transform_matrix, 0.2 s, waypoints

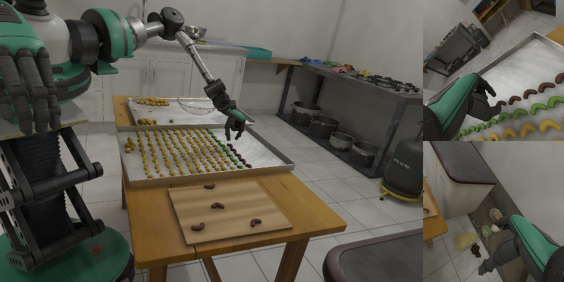R 488 -167 337, 0 0 -100, 100 0 0, 96, tips 15 -12 123, 21 106 124, 4 106 125, -13 107 122, -28 104 102. L 360 578 50, -1 1 -100, -38 -93 -1, 11, tips 15 -28 124, 15 -65 125, 6 -45 72, -10 -42 63, -22 -40 57. Base. Camera 903 -308 490, -54 74 -41, 76 63 13
right matrix: 0.000 1.000 0.002 0.488 1.000 0.000 0.000 -0.167 0.000 0.002 -1.000 0.337; gripper: 0.096; thumb: 0.015 -0.012 0.123; index: 0.021 0.106 0.124; middle: 0.004 0.106 0.125; ring: -0.013 0.107 0.122; little: -0.028 0.104 0.102
left matrix: 0.926 -0.376 -0.006 0.360 -0.376 -0.926 0.011 0.578 -0.009 -0.008 -1.000 0.050; gripper: 0.011; thumb: 0.015 -0.028 0.124; index: 0.015 -0.065 0.125; middle: 0.006 -0.045 0.072; ring: -0.010 -0.042 0.063; little: -0.022 -0.040 0.057
base: 0.000 0.000 0.000

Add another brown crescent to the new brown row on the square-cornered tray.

right matrix: 0.000 1.000 0.002 0.488 1.000 0.000 0.001 -0.167 0.001 0.002 -1.000 0.337
left matrix: 0.857 -0.515 -0.003 0.384 -0.515 -0.857 0.012 0.532 -0.009 -0.008 -1.000 0.066; gripper: 0.012; thumb: 0.015 -0.028 0.125; middle: 0.007 -0.045 0.073; ring: -0.010 -0.042 0.064; little: -0.021 -0.040 0.058
